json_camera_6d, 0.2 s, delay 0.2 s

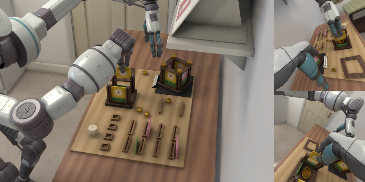R -62 -105 1670, -2 74 67, 19 -66 73, 0, tips 21 49 153, 33 68 155, 9 68 154. L 69 -216 1793, -1 79 61, -28 -59 76, 119, tips 21 14 152, 30 -130 154, 6 -130 154. Base. Camera 1114, 0 -78 -62
{"right": {"position": [-0.062, -0.105, 1.670], "rotation": [-0.982, -0.142, 0.124, 0.187, -0.659, 0.729], "gripper": 0.000, "thumb": [0.021, 0.049, 0.153], "index": [0.033, 0.068, 0.155], "middle": [0.009, 0.068, 0.154]}, "left": {"position": [0.069, -0.216, 1.793], "rotation": [-0.960, 0.161, -0.228, -0.279, -0.590, 0.758], "gripper": 0.119, "thumb": [0.021, 0.014, 0.152], "index": [0.030, -0.130, 0.154], "middle": [0.006, -0.130, 0.154]}, "base": [0.000, 0.000, 0.000]}

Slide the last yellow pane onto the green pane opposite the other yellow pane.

{"right": {"position": [-0.062, -0.101, 1.673], "rotation": [-0.982, -0.139, 0.126, 0.187, -0.659, 0.728], "gripper": 0.000, "thumb": [0.023, 0.066, 0.146], "index": [0.032, 0.060, 0.152], "middle": [0.008, 0.060, 0.151]}, "left": {"position": [0.069, -0.216, 1.793], "rotation": [-0.960, 0.161, -0.228, -0.279, -0.590, 0.758], "gripper": 0.119, "thumb": [0.021, 0.014, 0.152], "index": [0.030, -0.130, 0.154], "middle": [0.006, -0.130, 0.154]}, "base": [0.000, 0.000, 0.000]}
